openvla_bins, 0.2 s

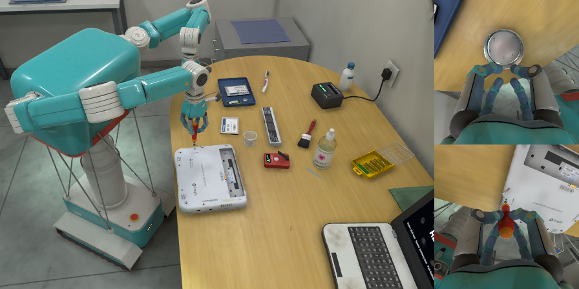R -77 -54 1195, -4 72 69, -31 65 -70, 17, tips 0 -15 122, 14 0 122, 0 15 122, -16 0 122. L -106 -245 1451, -3 72 70, 15 69 -71, 22, tips 0 18 123, 18 0 123, 0 -17 123, -18 0 123. Base. Camera 1674, 3 -72 -69

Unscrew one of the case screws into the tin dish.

128 128 129 128 135 135 4 128 128 128 128 128 128 128 128 128 128 128 128 128 128 128 128 128 128 44 128 128 128 128 128 128 128 128 128 128 128 128 128 128 128
